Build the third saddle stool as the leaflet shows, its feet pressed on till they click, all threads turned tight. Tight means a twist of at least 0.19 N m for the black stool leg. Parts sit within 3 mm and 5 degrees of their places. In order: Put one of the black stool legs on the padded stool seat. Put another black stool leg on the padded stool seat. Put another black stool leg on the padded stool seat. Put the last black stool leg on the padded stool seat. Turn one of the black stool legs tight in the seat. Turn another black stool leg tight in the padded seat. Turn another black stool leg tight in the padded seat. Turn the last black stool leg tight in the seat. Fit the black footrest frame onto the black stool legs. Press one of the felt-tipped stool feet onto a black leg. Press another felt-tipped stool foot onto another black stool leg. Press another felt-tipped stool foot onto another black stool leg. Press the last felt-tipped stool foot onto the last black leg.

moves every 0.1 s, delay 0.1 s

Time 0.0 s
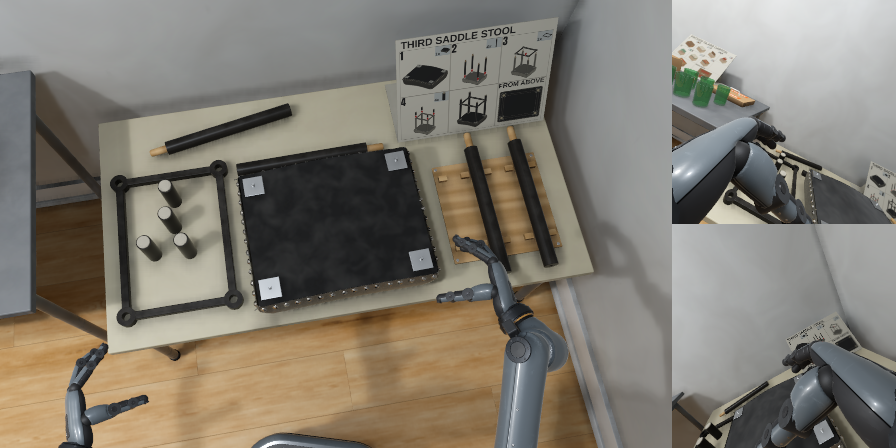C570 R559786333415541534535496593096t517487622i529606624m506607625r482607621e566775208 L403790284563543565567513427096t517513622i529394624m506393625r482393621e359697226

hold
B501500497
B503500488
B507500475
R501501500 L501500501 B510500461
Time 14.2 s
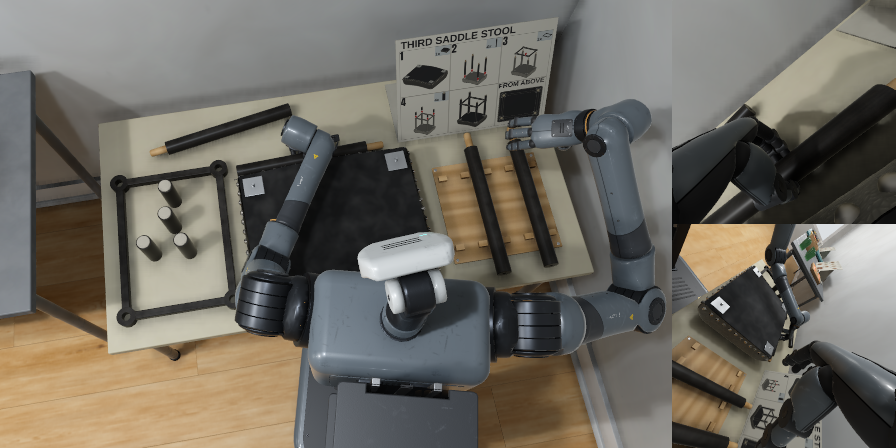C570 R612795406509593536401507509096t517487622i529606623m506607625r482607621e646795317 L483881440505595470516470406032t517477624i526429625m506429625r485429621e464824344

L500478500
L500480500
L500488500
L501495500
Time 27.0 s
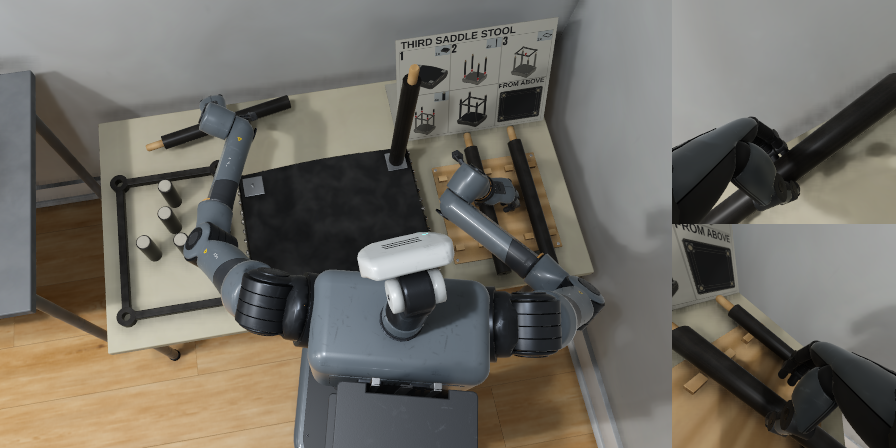C570 R604871405500600500599500517048t517514623i526579625m506579625r485579621e626815323 L427873463499600501533501406031t517478624i526430625m506430625r485430621e436808351

L509443480514510513500
L512443474517513516500
L514446471519516517500
L515452469520518517500
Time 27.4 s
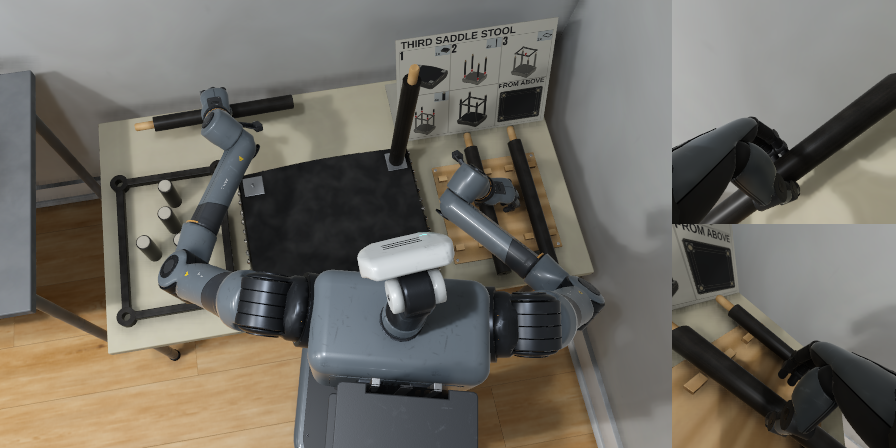C570 R604871404500600500599500517048t517514623i526579625m506579625r485579621e626815323 L431847455479594526514529405031t517478624i526430625m506430625r485430621e422808329

L515456468520519517500
L515460466520521517500
L516464466520522517500
L515468467520523518500
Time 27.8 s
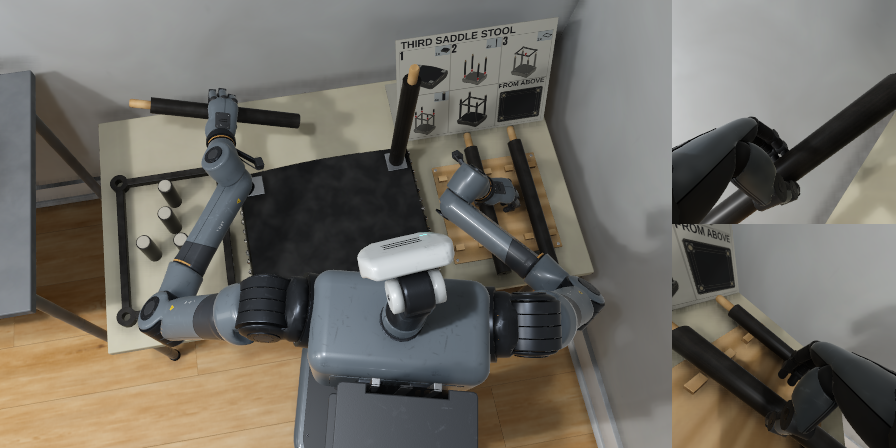C570 R604871404500600500599500517048t517514623i526579625m506579625r485579621e626815323 L436829443471578556482552417031t517478624i526430625m506430625r485430621e418807312

L513472469519524518500
L511476469517524519500
L510479470517523519500
L509481471517523519500
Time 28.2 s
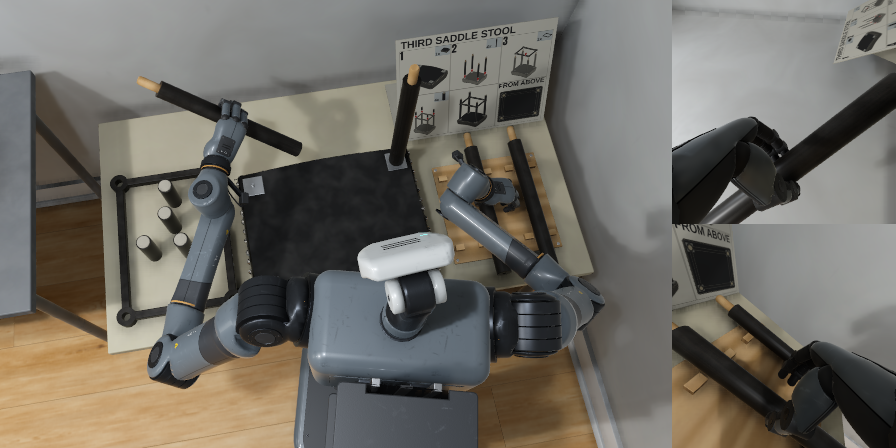C570 R604871404500600500599500517048t517514623i526579625m506579625r485579621e626815323 L443814429480547586437561451031t517478624i526430625m506430625r485430621e427813289

L509484472516524520500
L508486474515524521500
L507488476516523521500
L506492478516522521500
